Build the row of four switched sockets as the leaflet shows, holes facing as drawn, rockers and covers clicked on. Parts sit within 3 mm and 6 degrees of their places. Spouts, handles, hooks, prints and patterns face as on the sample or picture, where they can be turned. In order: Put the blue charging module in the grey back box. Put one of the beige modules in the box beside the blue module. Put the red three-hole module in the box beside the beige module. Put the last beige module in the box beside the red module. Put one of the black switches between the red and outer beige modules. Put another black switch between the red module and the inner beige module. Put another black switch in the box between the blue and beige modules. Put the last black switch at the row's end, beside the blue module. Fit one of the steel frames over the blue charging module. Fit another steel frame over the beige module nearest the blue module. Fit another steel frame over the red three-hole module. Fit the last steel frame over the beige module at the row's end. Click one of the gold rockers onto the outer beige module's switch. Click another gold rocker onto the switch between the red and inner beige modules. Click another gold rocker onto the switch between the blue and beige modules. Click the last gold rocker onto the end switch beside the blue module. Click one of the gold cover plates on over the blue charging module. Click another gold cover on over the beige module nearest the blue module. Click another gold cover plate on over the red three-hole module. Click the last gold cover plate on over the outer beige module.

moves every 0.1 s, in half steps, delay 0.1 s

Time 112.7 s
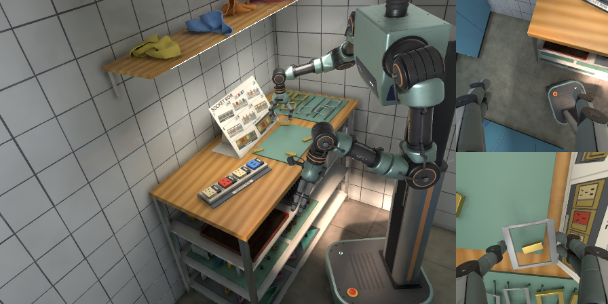C534 R538731658499600500413499549075t500452645i512544646m488546646e615655643 L535698466470596501538511592126t500575645i512426647m488426647e623678459

R450496402502518499500
R452496403500518500500
R452498401501518502500
R451498403501518502500
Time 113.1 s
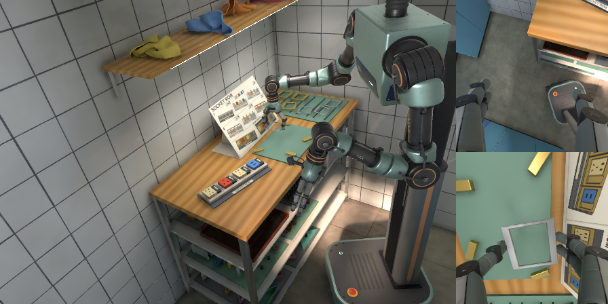C534 R527731637499600500420499560075t500452645i512544646m488546646e607666628 L535698466470596501537511592126t500575645i512426647m488426647e623678459

R450498402500518500500
R452498403500518500500
R452498401500518500500
R453496405500518500500
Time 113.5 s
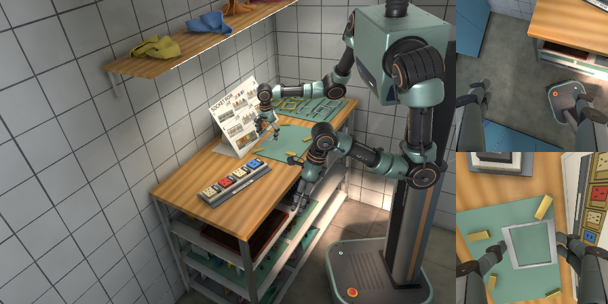C534 R516731616499600501429499570075t500452645i512544646m488546646e596673609 L535698466470596501537511592126t500575645i512426647m488426647e623678459

R451496403500518500500
R451500405500518500500
R452502407500516500500
R456510412501514502500
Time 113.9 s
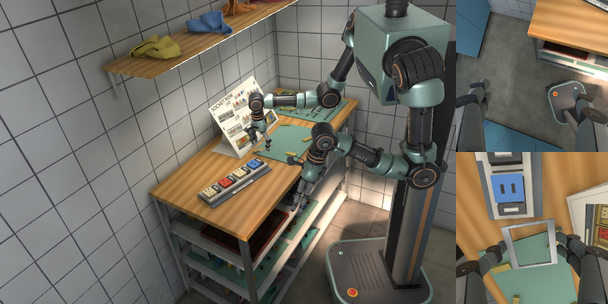C534 R506731596500600501439499579075t500452645i512544646m488546646e585672591 L535698466470596501537511592126t500575645i512426647m488426647e623678459

R465516428501510502500
R476520451
R487520473
R497518488
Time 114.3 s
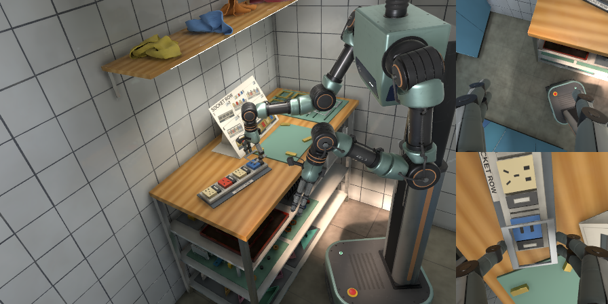C534 R497734580500600501445499584075t500452645i512544646m488546646e577668580 L535698466470596501538511592126t500575645i512426647m488426647e623678459

R501510497
R503504501
R503500501
hold
